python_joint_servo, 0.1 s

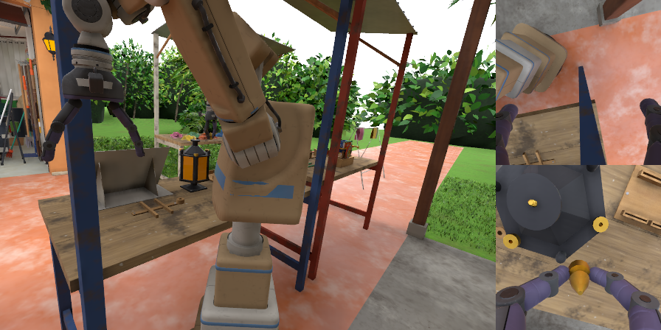R joints -8 143 -42 87 -37 54 -144, 224 -657 324, -1 -1 -100, -47 -88 1, 18, tips 0 -17 145, 0 18 146. L joints 155 34 -121 110 -84 50 9, 315 283 406, 0 0 -100, 82 57 0, 126, tips 0 75 146, 0 -74 147. Torso joints 541. Base. Camera 47 732 515, -4 -97 -24, -100 2 9
right.servo_j([-0.135, 2.498, -0.726, 1.521, -0.650, 0.947, -2.510])
right.gripper.move(0.018)
right.move_thumb(0.000, -0.017, 0.145)
right.move_index(0.000, 0.018, 0.146)
left.servo_j([2.709, 0.595, -2.115, 1.928, -1.465, 0.880, 0.160])
left.gripper.move(0.126)
left.move_thumb(0.000, 0.075, 0.146)
left.move_index(0.000, -0.074, 0.147)
torso.move(0.541)
base.move(0.000, 0.000, 0.000)

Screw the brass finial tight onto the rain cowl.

right.servo_j([-0.234, 2.564, -0.670, 1.408, -0.599, 1.080, -2.601])
right.gripper.move(0.003)
right.move_thumb(0.000, -0.004, 0.140)
right.move_index(0.000, -0.001, 0.139)
left.servo_j([2.710, 0.596, -2.114, 1.929, -1.465, 0.881, 0.161])
